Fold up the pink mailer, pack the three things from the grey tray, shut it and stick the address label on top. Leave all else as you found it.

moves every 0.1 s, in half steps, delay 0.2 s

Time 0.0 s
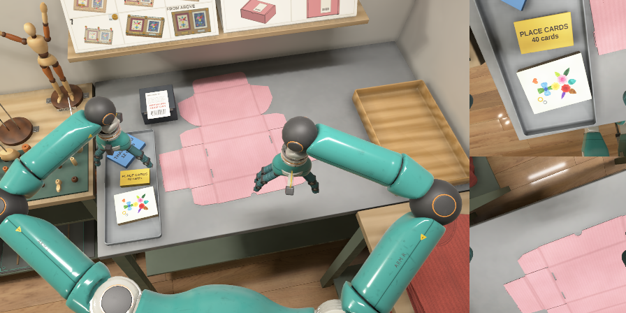C559 R534723364500600501401500511126t500425646i512574647m488574647e600679331 L422745396501600500599499489126t500575645i512426647m488426647e375700339

hold
R500494500e501506506 L500494500
R500482498e501510514 L500480500e500498502
R500468498502500500500e501504516 L500464500502500500500e500492502
R500454498e497492515 L500454500e500480502
R500442498502500500500e494482509 L500442498502500500500e504468501
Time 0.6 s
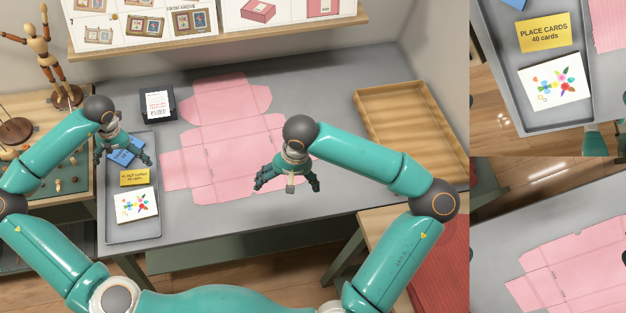C559 R534720364500600501401500511126t500425646i512574647m488574647e600680333 L422742396501600501599499489126t500575645i512426647m488426647e375700339

R500446498e493478505 L500446498e504468499
R500454498e494474501 L500452498e506466499
R500452498502500500500e493466495 L500452500502500500500e505458495
R500458500e493468493 L500460500e507462495
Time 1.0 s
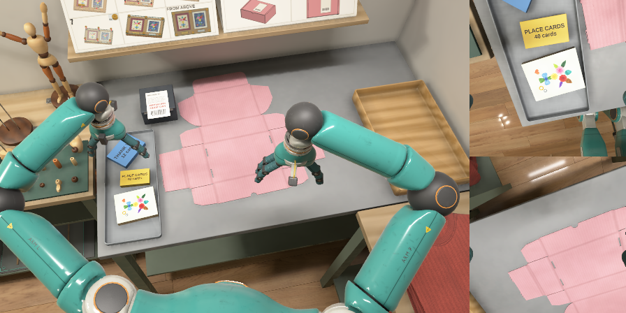C559 R534708364500600503401500511126t500425646i512574647m488574647e599676335 L422730396501600502599499489126t500575645i512426647m488426647e376694339

R500464500e492470491 L500462498e507466495
R498458498e492466487 L500456500e509460492
R500456500e489464484 L500456500e510456490
R500462500e487472484 L500464500e515462491
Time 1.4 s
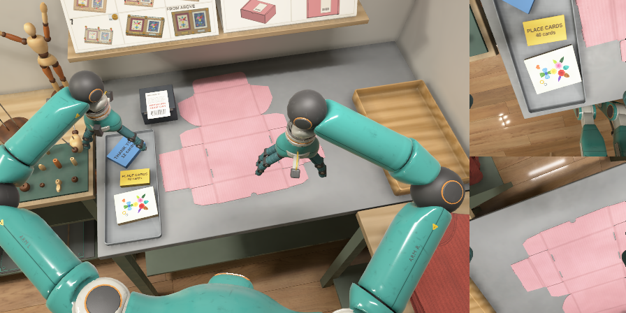C559 R534699363500600503401500511126t500425646i512574647m488574647e598669333 L422720396501600503599499489126t500575645i512426647m488426647e377686338

R501472504498500500500e485480484 L500474502e517468491
R501488506e485490482 L501490504498500500500e519476491
R501506508496500501500e489510496 L501510504496500501500e516496499
R501510506e495516505 L500512502496500501500
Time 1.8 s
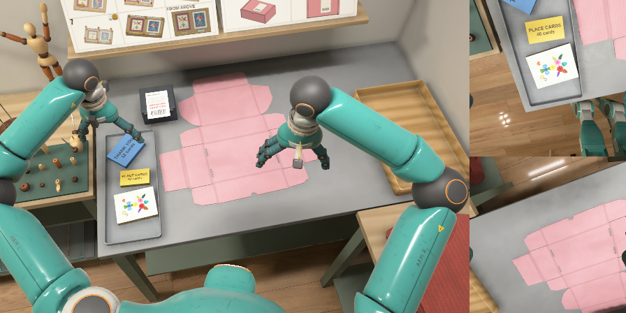C559 R534691364500600503401500511126t500425646i512574647m488574647e595662330 L422712396501600503599499489126t500575645i512426647m488426647e380677336

hold
hold
hold
R499496496
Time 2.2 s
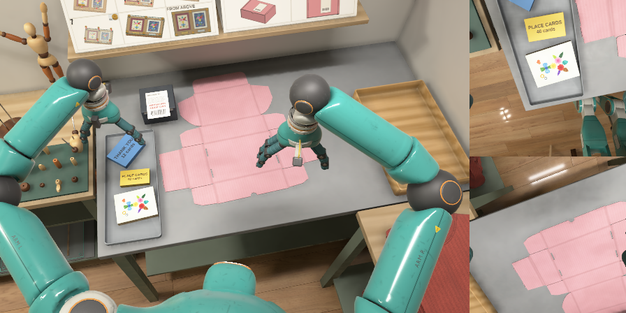C559 R534693365500600501401500511126t500425646i512574647m488574647e593665330 L422715397501600500599499489126t500575645i512426647m488426647e382677336

B501497503
B503492508
B506486514
B508481519
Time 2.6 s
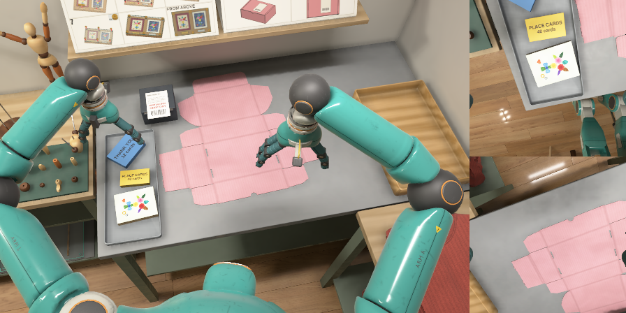C559 R534692365500600501401500511126t500425646i512574647m488574647e594665330 L421714396501600500599499490126t500575645i512426647m488426647e382677336

B510476524
B512471528
B514468532
B514466534
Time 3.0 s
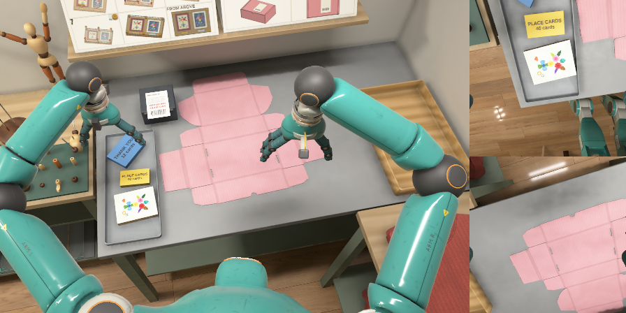C559 R537692370500600501400500504126t500425646i512574647m488574647e598664337 L423714394501600500600499496126t500575645i512426647m488426647e386677332

B515465535
B515466535
B514467534
B513469532
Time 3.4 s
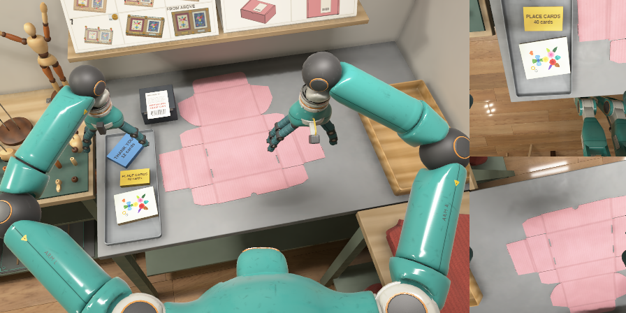C559 R541692379500600501400500494126t500425646i512574647m488574647e605664352 L425714391501600501600499506126t500575645i512426647m488426647e395677326

L500500500 B512471529
B510475525
B508480520
B506486514
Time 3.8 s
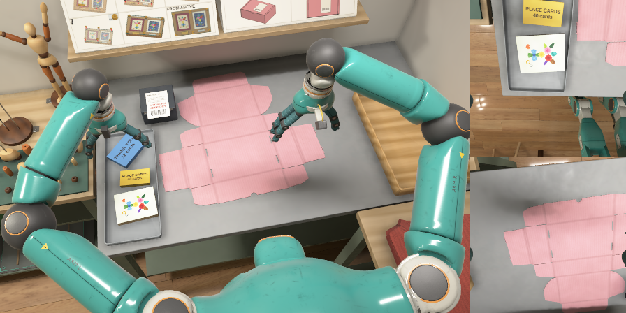C559 R544692387499600501401500485126t500425646i512574647m488574647e610664367 L427714389501600501599499516126t500575645i512426647m488426647e403677320

B504492508
hold
hold
hold
